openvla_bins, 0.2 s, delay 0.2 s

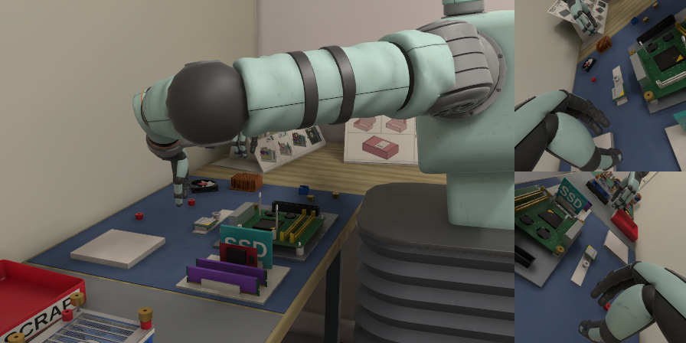R -23 -50 1366, 1 96 27, -57 23 -79, 28, tips 12 19 104, 20 60 105, 5 60 105. L -140 45 1014, 1 96 27, 6 27 -96, 28, tips 13 -19 105, 20 -60 106, 6 -59 105. Base. Camera 449, 0 -96 -27

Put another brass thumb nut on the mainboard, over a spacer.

134 130 128 128 125 127 89 128 128 128 128 128 128 128 128 128 128 128 128 128 128 128 89 128 128 128 128 128 128 128 128 128 128 128 128
